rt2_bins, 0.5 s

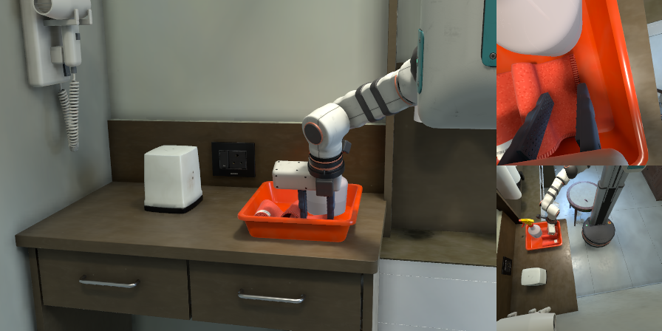R 281 -622 820, 2 -37 -93, -100 -4 -1, 41. Camera 130 547 1204, 25 -94 -23, -97 -25 -3

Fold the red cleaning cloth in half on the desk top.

0 128 128 122 128 128 128 145
